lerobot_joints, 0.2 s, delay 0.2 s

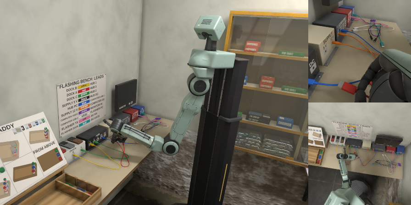R joints 31 11 102 -46 -107 116, 411 -390 47, 23 -40 -89, -90 -44 -3, 0, tips 22 50 128, 24 68 130, 8 53 81, -13 50 72. Torso joints 604. Base. Camera 895 952 817, -47 -82 -31, -88 47 7
{"j1.pos": 30.7, "j2.pos": 11.0, "j3.pos": 101.9, "j4.pos": -46.1, "j5.pos": -106.7, "j6.pos": 116.2, "grip.pos": 0, "thumb_x.pos": 22.3, "thumb_y.pos": 49.9, "thumb_z.pos": 128.4, "index_x.pos": 24.5, "index_y.pos": 68.1, "index_z.pos": 130.4, "middle_x.pos": 8.4, "middle_y.pos": 53.2, "middle_z.pos": 81.2, "ring_x.pos": -13.5, "ring_y.pos": 49.8, "ring_z.pos": 72.1, "t1.pos": 603.7, "forward.pos": 0.0, "left.pos": 0.0, "turn_left.pos": 0.0}

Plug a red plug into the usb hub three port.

{"j1.pos": 32.0, "j2.pos": 15.1, "j3.pos": 93.7, "j4.pos": -43.0, "j5.pos": -93.8, "j6.pos": 111.4, "grip.pos": 0, "thumb_x.pos": 23.3, "thumb_y.pos": 53.9, "thumb_z.pos": 126.4, "index_x.pos": 25.5, "index_y.pos": 64.0, "index_z.pos": 128.4, "middle_x.pos": 8.4, "middle_y.pos": 54.2, "middle_z.pos": 76.6, "ring_x.pos": -13.5, "ring_y.pos": 50.8, "ring_z.pos": 69.1, "t1.pos": 603.7, "forward.pos": 0.1, "left.pos": 0.0, "turn_left.pos": 0.0}
